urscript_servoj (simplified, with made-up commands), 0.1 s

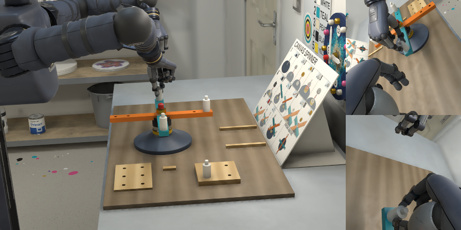R joints 105 19 -111 111 70 -38 45, 445 82 987, 0 2 -100, 48 88 2, 7, tips 15 31 124, 16 61 125, 7 45 64, -10 43 56, -22 42 51. L joints 76 76 -69 113 115 -71 -45, 431 271 1040, 0 1 -100, -19 98 1, 44, tips 15 -17 125, 23 -76 125, 6 -76 125, -10 -40 66, -22 -39 60. Torso joints 710. Base. Camera 408 -1687 1569, 4 93 -35, 100 -6 -4
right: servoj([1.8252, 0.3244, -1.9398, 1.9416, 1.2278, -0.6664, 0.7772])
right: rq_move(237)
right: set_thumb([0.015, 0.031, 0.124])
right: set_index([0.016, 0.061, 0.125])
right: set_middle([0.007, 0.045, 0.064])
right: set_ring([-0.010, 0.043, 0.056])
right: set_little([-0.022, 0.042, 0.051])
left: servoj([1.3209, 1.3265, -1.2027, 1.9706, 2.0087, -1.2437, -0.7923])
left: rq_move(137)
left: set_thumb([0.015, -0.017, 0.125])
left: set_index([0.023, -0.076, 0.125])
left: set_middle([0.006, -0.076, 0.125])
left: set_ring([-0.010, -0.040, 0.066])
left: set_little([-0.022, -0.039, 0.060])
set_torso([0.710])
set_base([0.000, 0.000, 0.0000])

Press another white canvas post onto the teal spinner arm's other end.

right: servoj([1.8297, 0.2863, -1.9476, 1.9190, 1.2411, -0.7026, 0.7805])
right: rq_move(255)
right: set_thumb([0.022, 0.076, 0.098])
right: set_index([0.026, 0.017, 0.096])
right: set_middle([0.007, 0.045, 0.063])
right: set_ring([-0.010, 0.043, 0.057])
right: set_little([-0.022, 0.042, 0.052])
left: servoj([1.3207, 1.3261, -1.2028, 1.9684, 2.0095, -1.2442, -0.7941])
left: rq_move(135)
set_base([0.000, 0.000, -0.0003])
